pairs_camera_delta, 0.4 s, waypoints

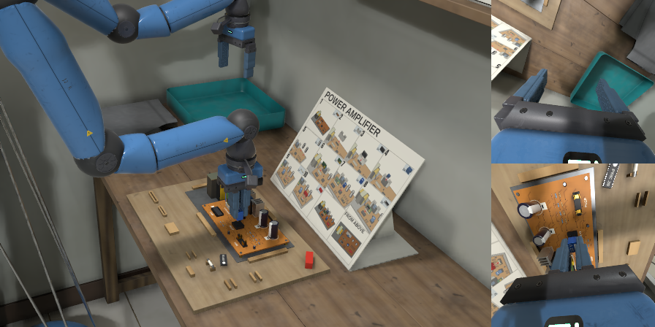R -16 111 1420, -4 87 49, -89 19 -41, 15. L -28 -268 1675, -4 87 49, -68 -39 62, 94. Base. Camera 870, 4 -87 -49

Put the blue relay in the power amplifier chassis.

R: position x=+0 y=+4 z=+2 rotation rx=+0.0 ry=+0.0 rz=-0.1 grip=-15 | L: position x=+0 y=+0 z=+0 | base forward=+0 left=+0 turn_left=+0.0
